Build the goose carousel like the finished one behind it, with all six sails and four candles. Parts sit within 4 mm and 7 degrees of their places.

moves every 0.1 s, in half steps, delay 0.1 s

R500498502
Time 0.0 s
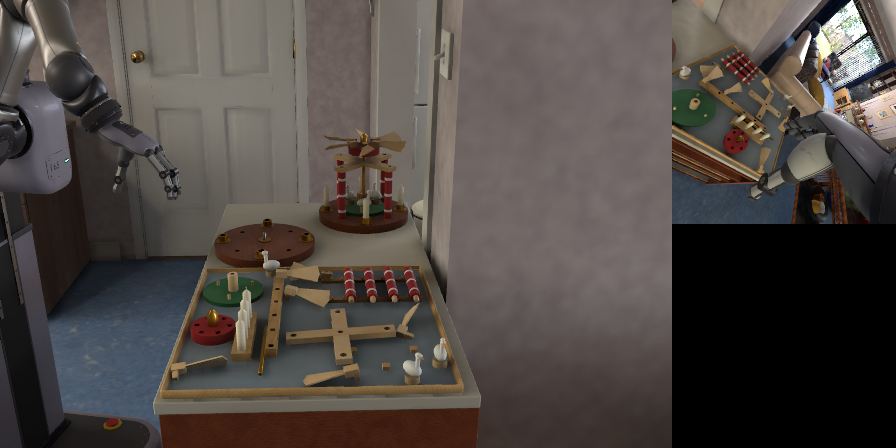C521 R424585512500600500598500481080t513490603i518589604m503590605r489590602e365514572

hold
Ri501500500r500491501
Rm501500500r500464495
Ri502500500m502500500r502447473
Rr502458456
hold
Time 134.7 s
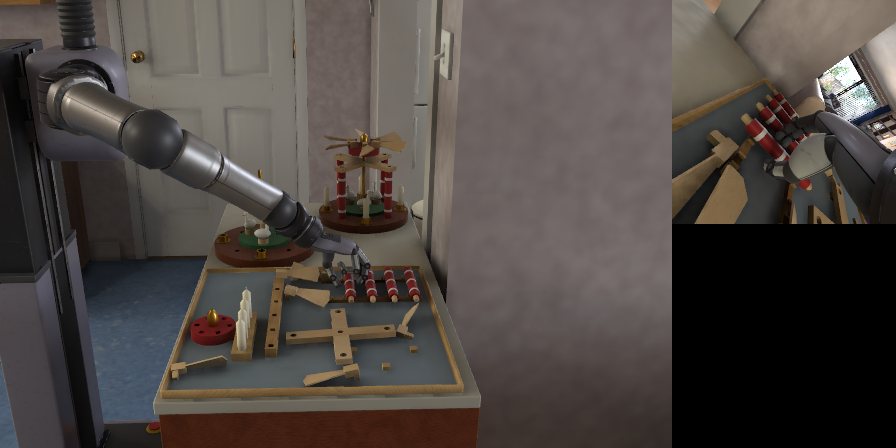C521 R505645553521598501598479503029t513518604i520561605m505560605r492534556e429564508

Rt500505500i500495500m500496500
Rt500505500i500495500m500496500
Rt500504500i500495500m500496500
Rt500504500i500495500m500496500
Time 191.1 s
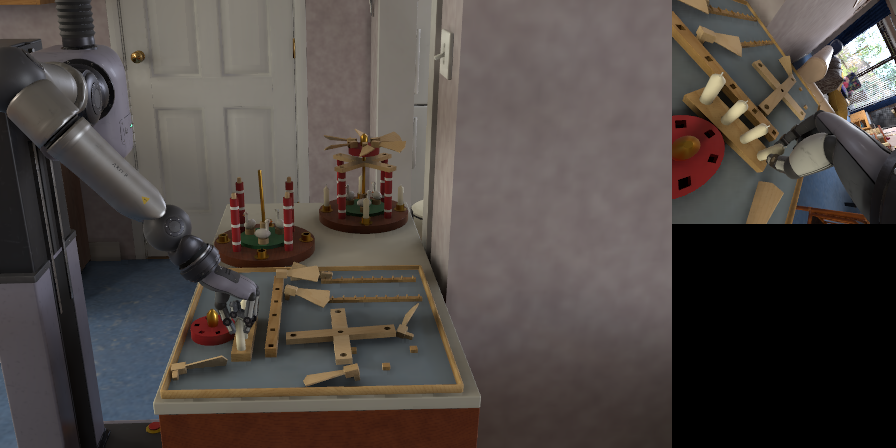C521 R461637493500600500600500503003t513527604i513548605m505537555r491534549e388539491

R529454531
R554470563
R576488591502500500500m500501499r500501499e482602471
R581496608e492648471
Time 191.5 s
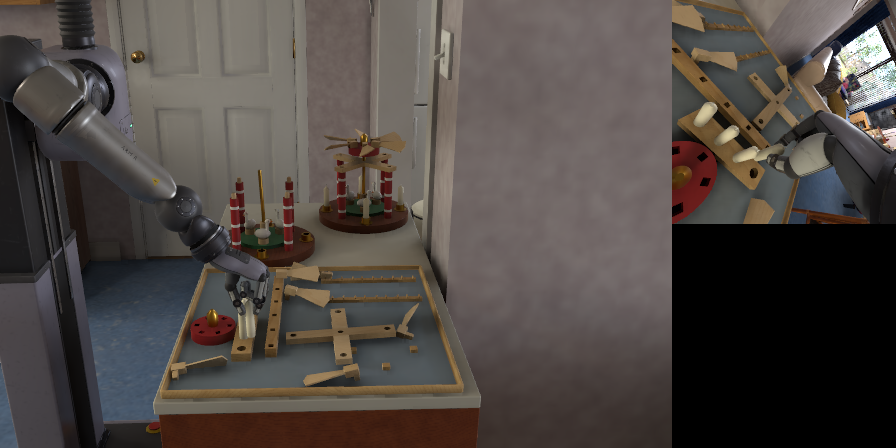C521 R467631499500600500600500503003t513527604i513548605m505537553r491535548e389535492

R576494621
R566490632e535636499
R555486638500500500500e551608512
R548482643e572582522
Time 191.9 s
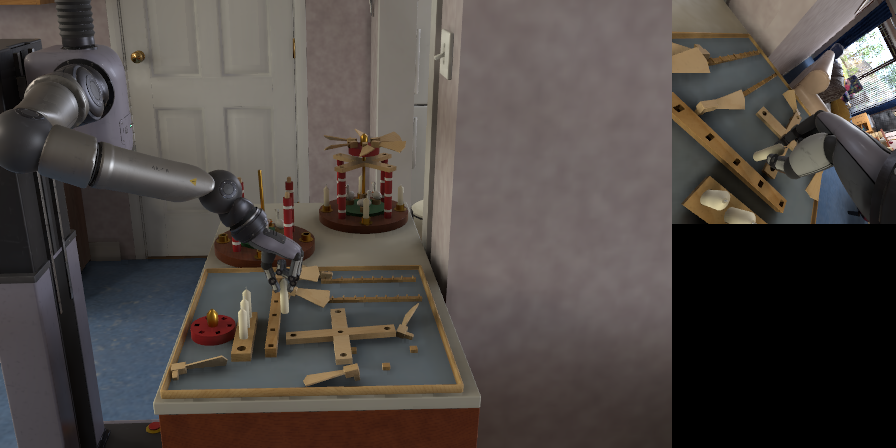C521 R479630519500600501600500503003t513527604i513548605m505538552r491536547e389559489

R540478645
R535476644
R529476643502500500500
R525476644
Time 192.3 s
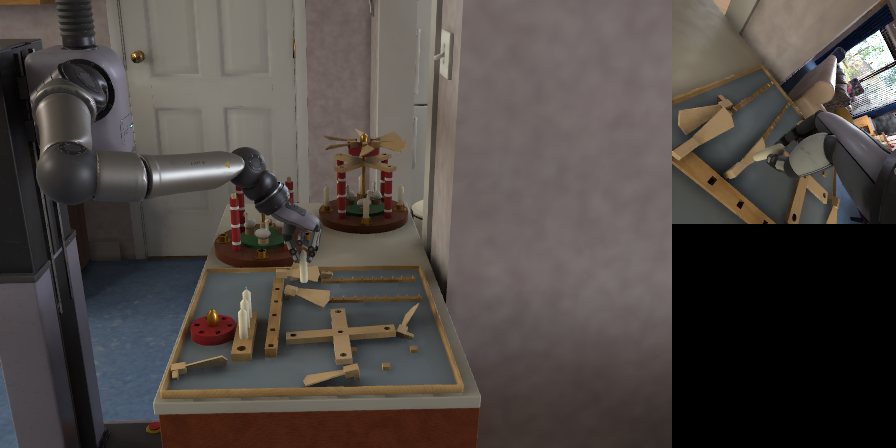C521 R485627543500600501600500503003t513527604i513548605m505538552r491536547e402573493

R519478645e587560568
R515480646e587558578
R510484647502500500500e583552587
R501486647e578544592
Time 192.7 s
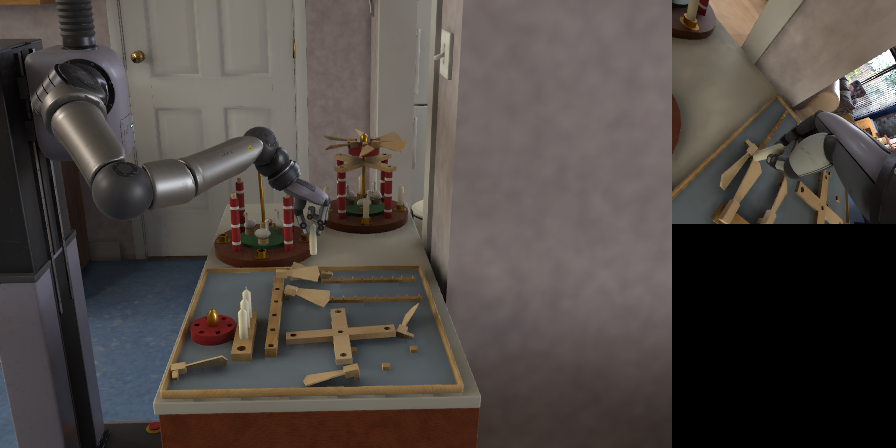C521 R489623568500600502600500503003t513527604i513548605m505538552r491536547e417583504

R491492647e571538598
R481498647
R472504642e562512595
R468510633502500500500e557496588
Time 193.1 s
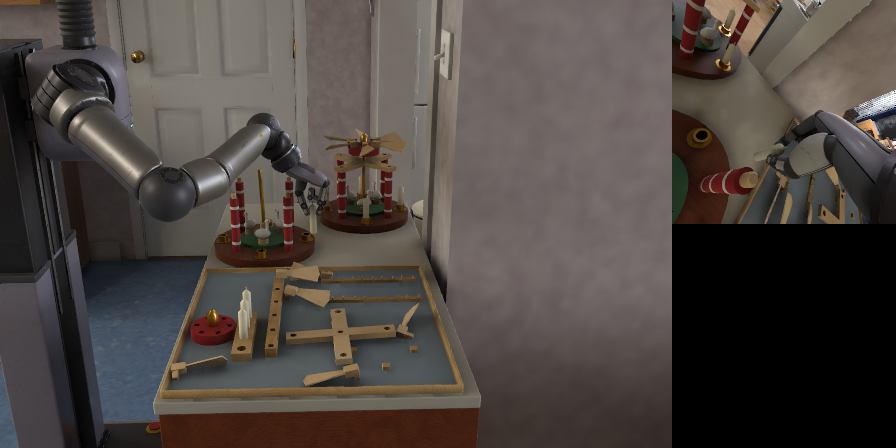C521 R487622593500600503600500503003t513527604i513548605m505538552r491536547e430590521

R473526599e542488565
R482538561e524490540
R491534526500500500500e511492516
R496520509
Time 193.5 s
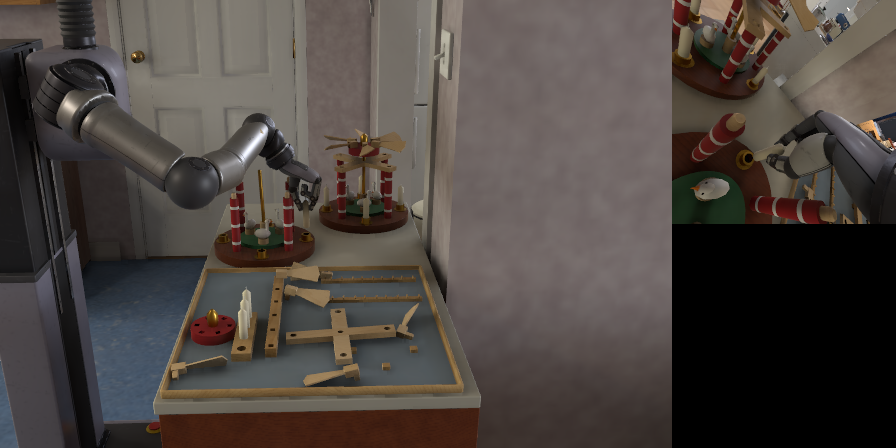C521 R483627609500600503600500503003t513527604i513548605m505538552r491536547e438590533

hold
hold
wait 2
R500502500500500502500
R500506500499500504500
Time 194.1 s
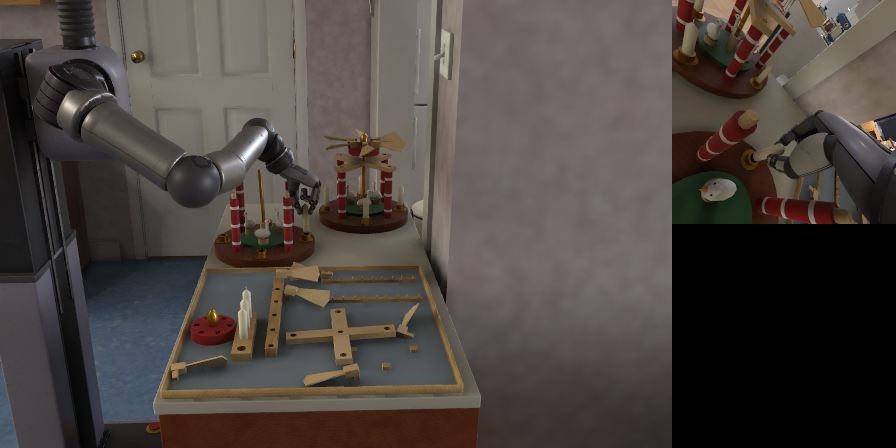C521 R483629609500600503600500503003t513527604i513548605m505538552r491536547e438589534

R500508500
R498508502
R498506502500500502500
R498504502
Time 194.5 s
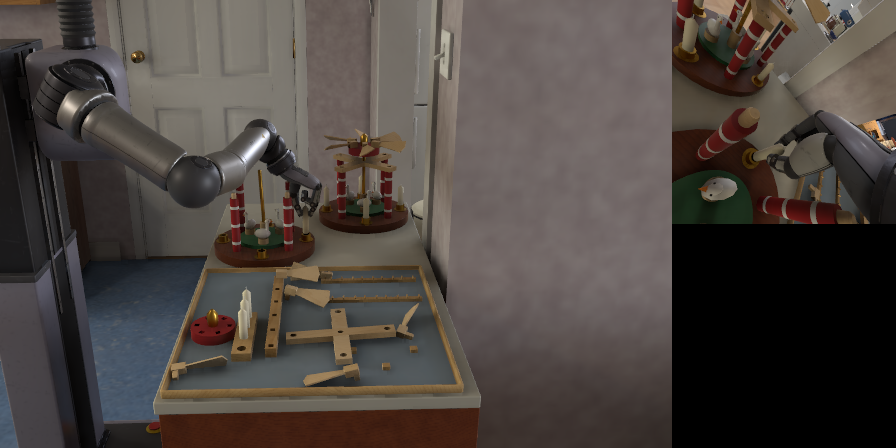C521 R483630609498600503600502503003t513527604i513548605m505538552r491536547e438589534

R500504502
R500504502
R498506500t503513496
R498506500
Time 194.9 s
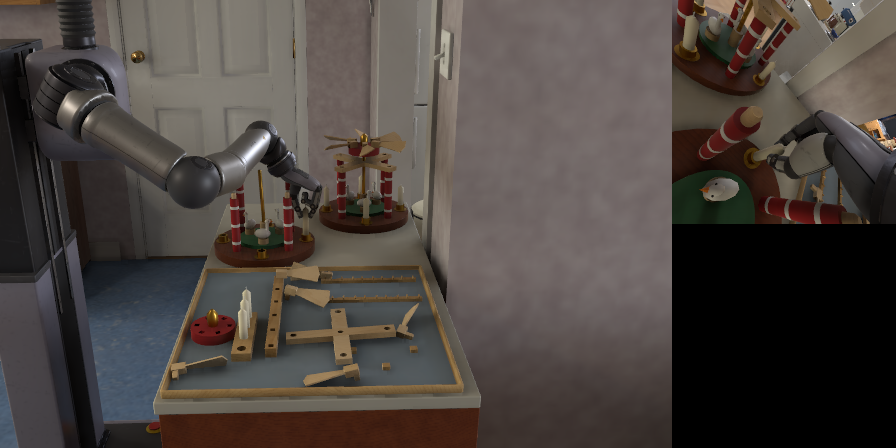C521 R483631609497600503600503503003t513527604i513548605m505538552r491536547e438589534

R498506500
R498508500
R498510502
R498510502
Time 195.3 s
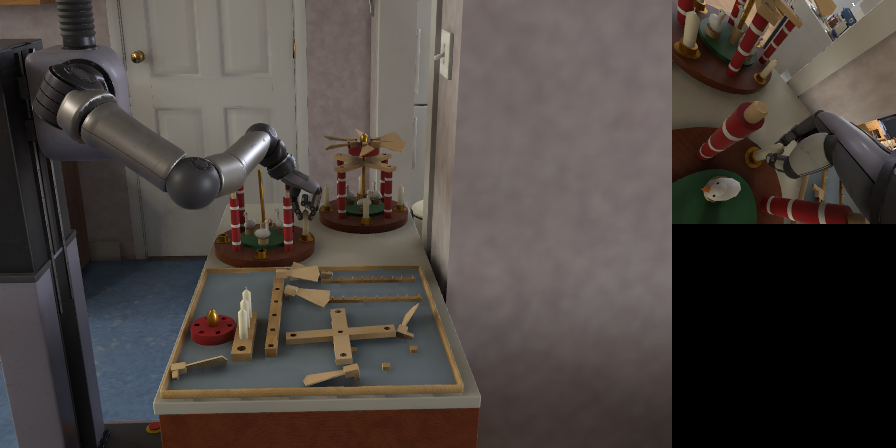C521 R483632609497600503600503503003t514527604i513548605m505538552r491536547e438590534

R500510502
R498508502
R498506502
hold
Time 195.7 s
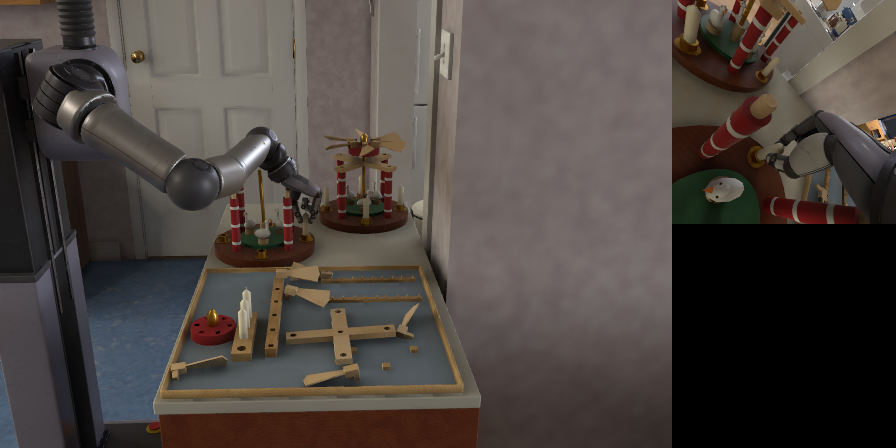C521 R483634609497600503600503503003t514527604i513548605m505538552r491536547e438590534

hold
Rt500507498i501493498
Rt500499500i500499500
Rt500498500i500501500
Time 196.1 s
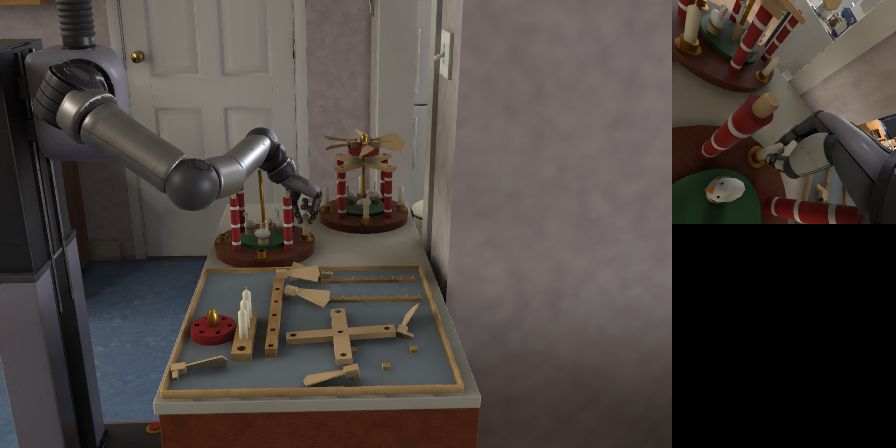C521 R483634609497600503600503503004t514527604i513549605m505538552r491536547e438591534

Rt501497500i500502500
Rt500497500i499504500
Rt500495500i500508500m500500502r500499502
Rt499497500m500498504r500499504
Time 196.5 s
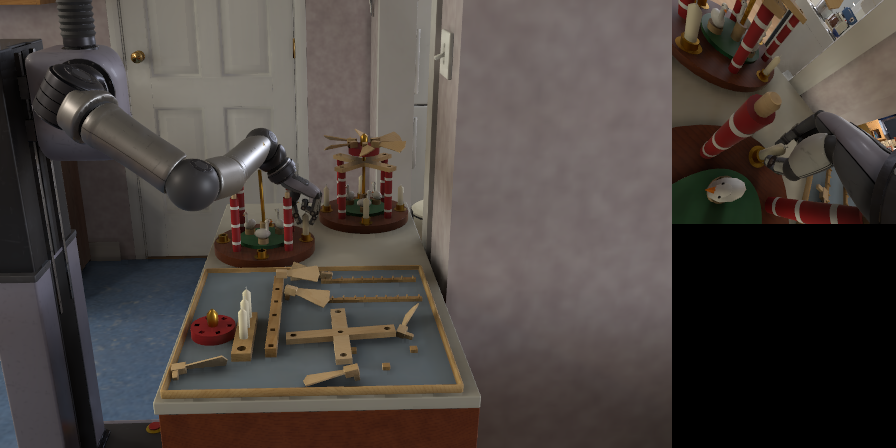C521 R483635609497600503600503503009t514523604i513552606m505538552r491536547e438591534

Ri500505500m500498505r500499504
Rm500500505r500499505
Rm500500505r500499504
R500488500m500500502r500499504
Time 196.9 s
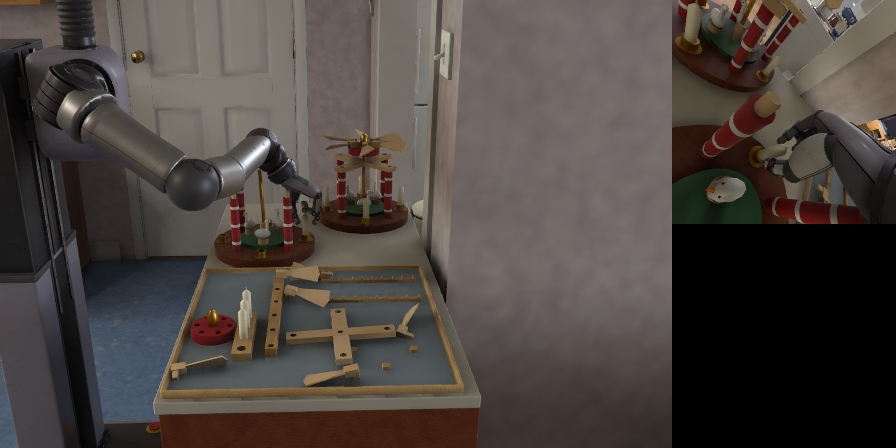C521 R483635609497600503600503503014t513521604i513558606m505537558r492534552e438591534

R500468500m500500502
R503452487t500498501i500502500m500500502e504484489
R511448465e496480470
R521460432e485478448
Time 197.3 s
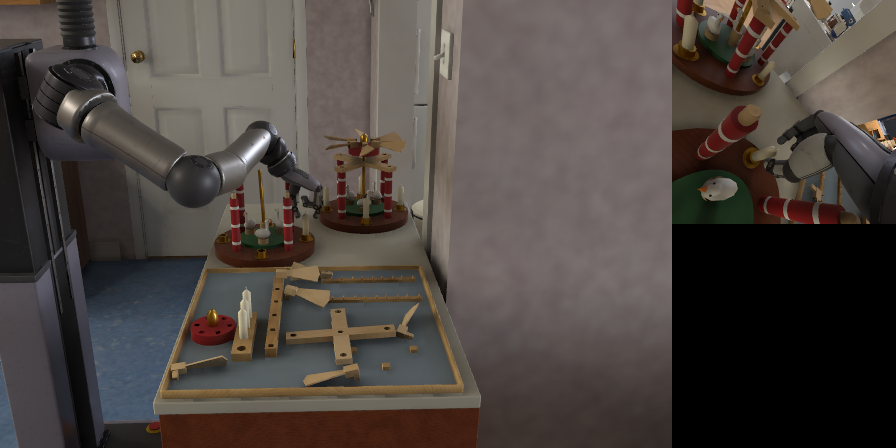C521 R484630608497600503600503503016t513519605i513559606m506536561r492533555e438589534

R529474402500500498500e470476424
R526486378m500500501e457474411
R514490369e441474402
R493494367498500498500
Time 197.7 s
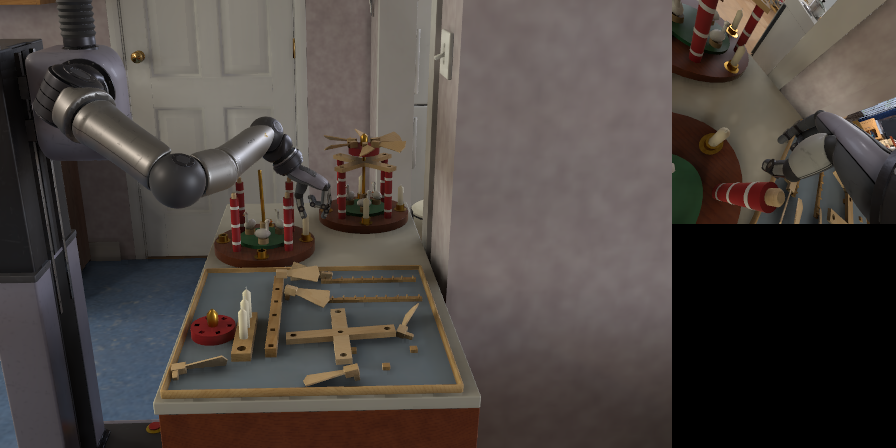C521 R488625591498600503600502502017t513519605i513560606m506536562r492533555e434585523

R475494368
R461494369
R454494373
R448494374
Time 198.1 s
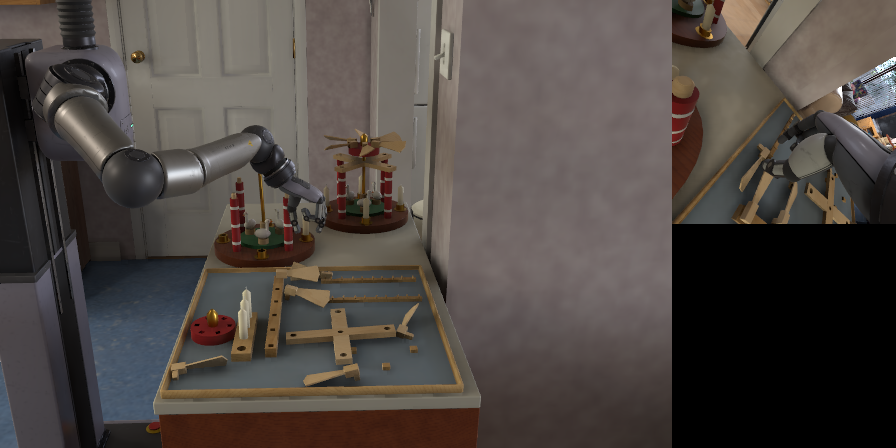C521 R485625568499600502600501503017t513518605i513560606m506536563r492533555e421579505

R442494377498500500500
R440494377
R440494377
R444494377498500498500
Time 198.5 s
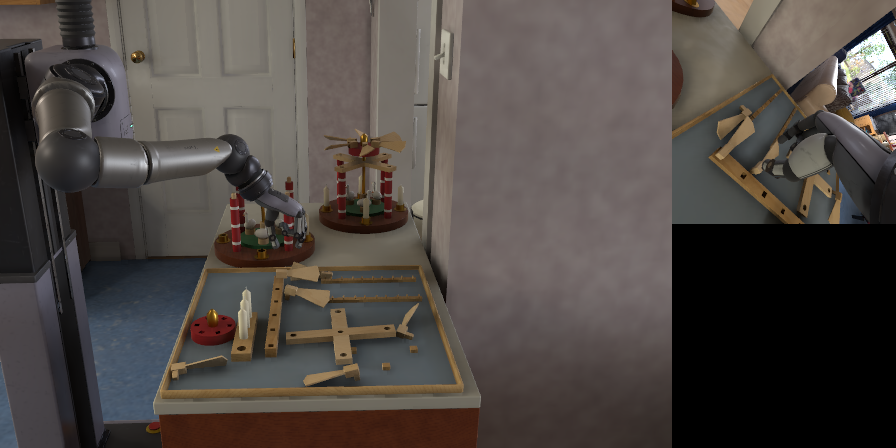C521 R475624547499600502600501503017t513518605i513560606m506536563r492533555e403568493

R446494374
R450494373e396426493
R455494370e413428502
R461496371
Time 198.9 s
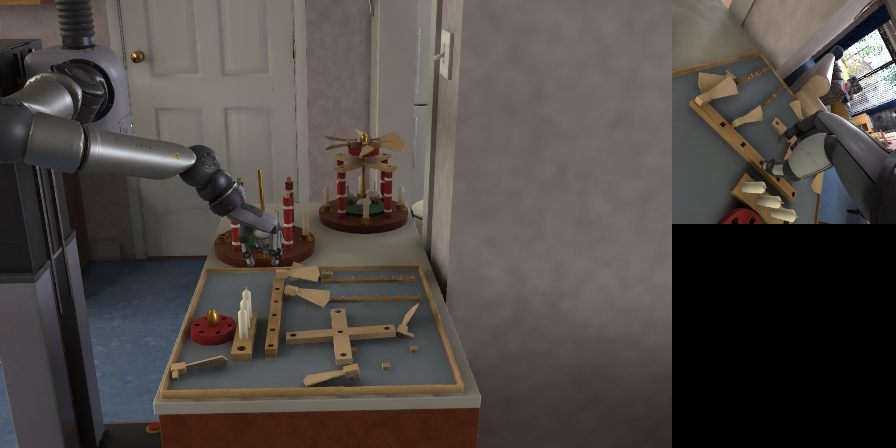C521 R466623525500600501600500503017t513518605i513560606m506536563r492533555e383556488

R468498374
R477512397498500498500
R486532431
R493538467
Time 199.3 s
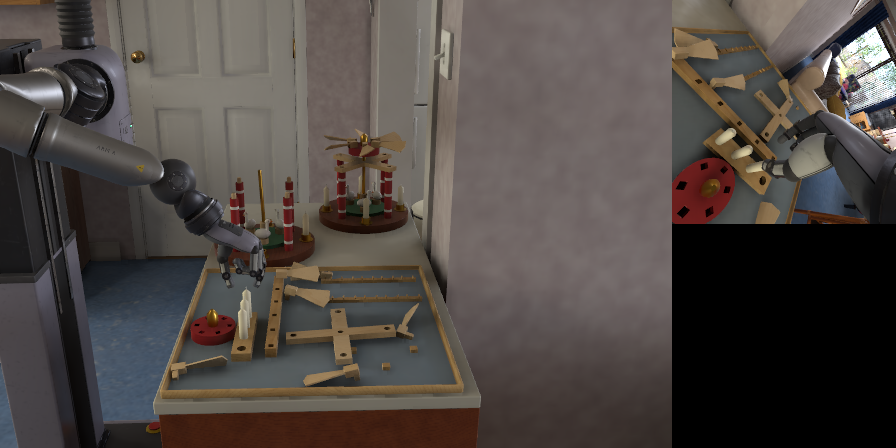C521 R461624504500600501600500503017t513518605i513560606m506536563r492533555e373546489

R498528490
hold
hold
hold
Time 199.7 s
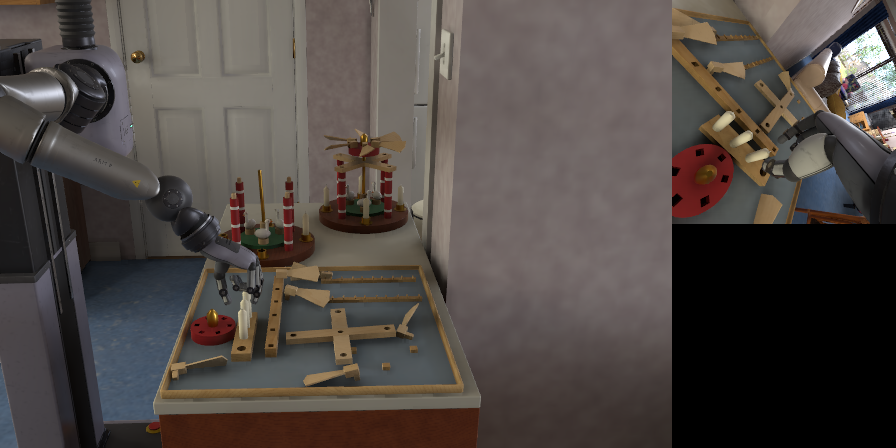C521 R461628501500600500600500503017t513518605i513560606m506536563r492533555e374547489

R500516502
R500534502
R498548502
R498546502
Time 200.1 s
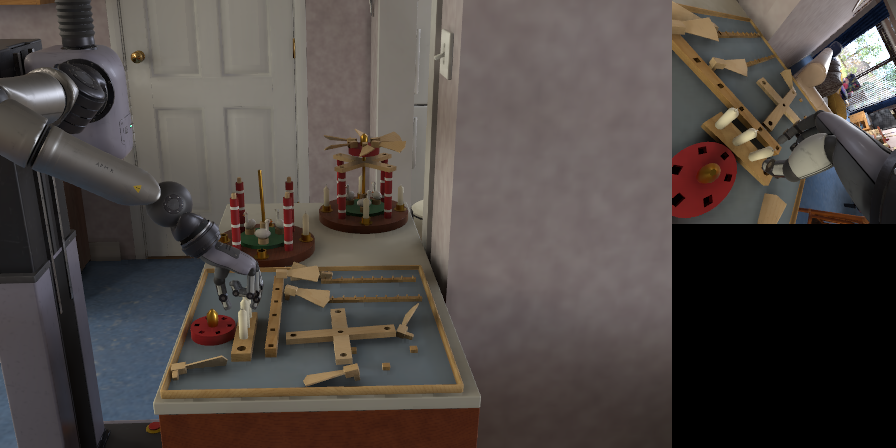C521 R461632501500600500600500503017t513518605i513560606m506536563r492533555e375548489

R498532502
hold
R500504502
Rt500506500i500495500
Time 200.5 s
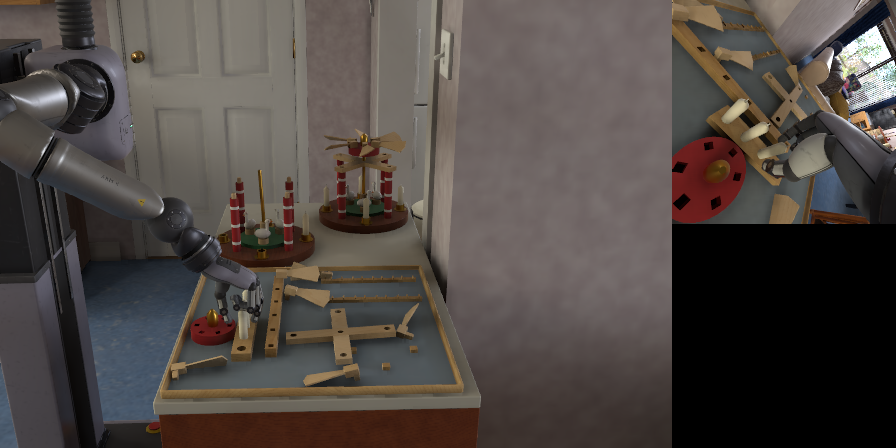C521 R460637501500600500600500503017t513518605i513560606m506536563r492533555e377551489

Rt500507500i500494500
Rt500507500i500494500
Rt499507500i500494500
Rt499506500i500494500
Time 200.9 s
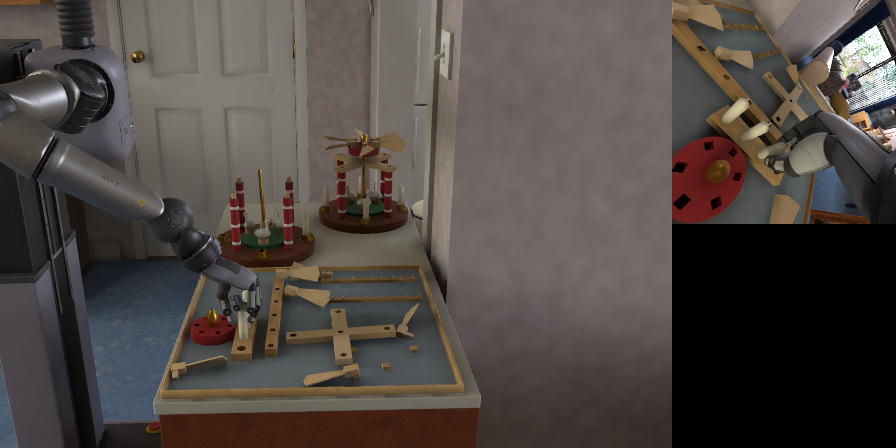C521 R460637501500600500600500503007t513525605i513554606m506536563r492533555e377551488

Rt500507499i501494499
Rt500504499
Rt501509497i501491497m500500498r500500499
Rt502514495i502486495m500500497r500500497
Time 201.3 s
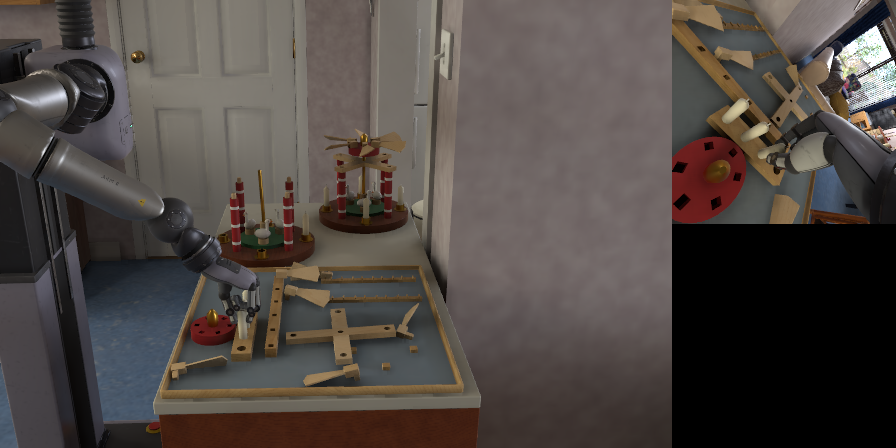C521 R460637501500600500600500503003t512528605i513551606m506536563r492533555e377551488

Rt502516494i502485494
Ri503484494m500500497
Rr500500498
Rt501511496i502489496m500500497r500500498
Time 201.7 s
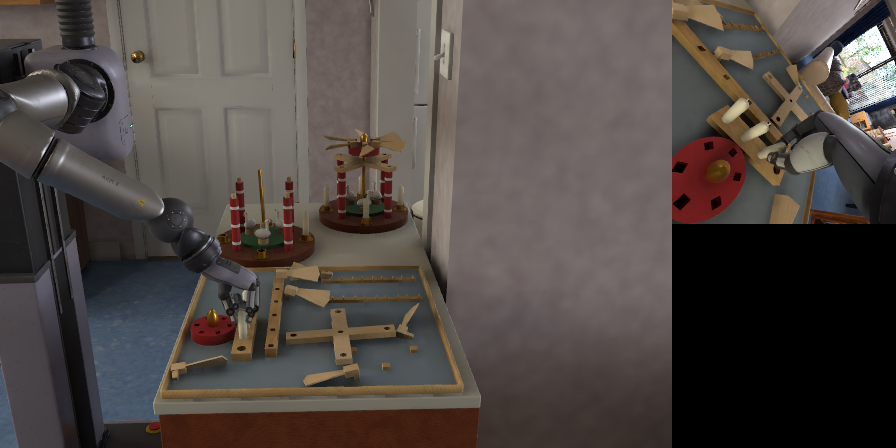C521 R460637501500600500600500503001t513530605i513550605m506537559r492533552e377551488

R500500502t501507498i501493498r500500498
Rm500500497r500500498
Rt501508498r500501498
Rm500501498
hold
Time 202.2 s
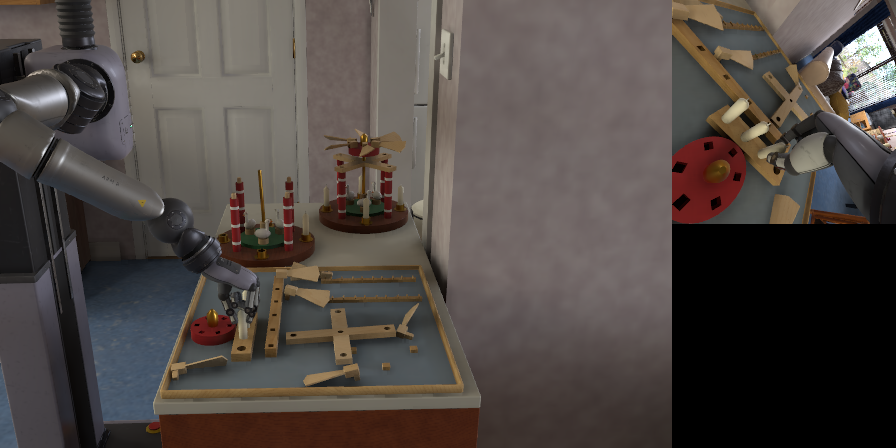C521 R461637501500600500600500503002t513529605i514551606m506537555r492534549e377551488

hold
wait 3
R501478504
R504458507
R524444526500502500500
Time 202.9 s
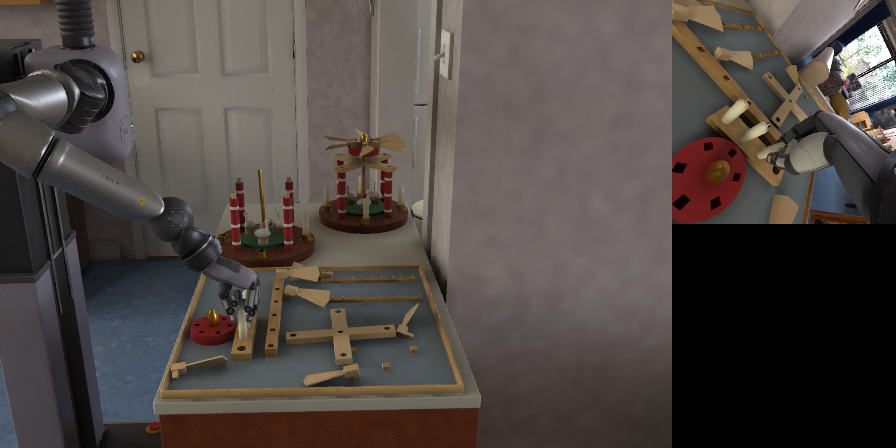C521 R461636502500600500600500503003t513529605i514551606m506538554r492535549e377551489

R545446548500504500500
R568454574
R582460590500506500500
R578458604500506500500
